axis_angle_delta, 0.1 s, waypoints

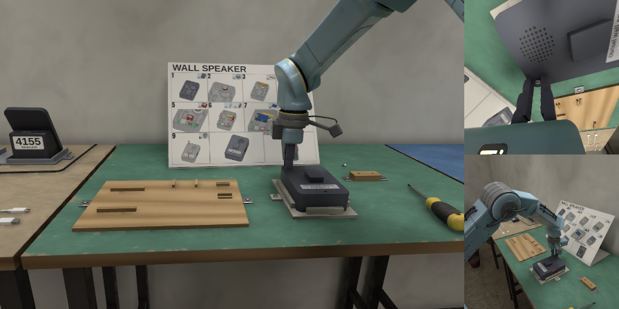R 636 -90 860, 0 0 -100, -92 39 0, 13. Base. Camera 79 264 1091, 89 -34 -31, -35 -94 3

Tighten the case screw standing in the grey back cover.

position: -0.1 -0.3 0.0; rotation: 0.00 0.00 1.00 27.5
base: 0.0 0.0 0.0
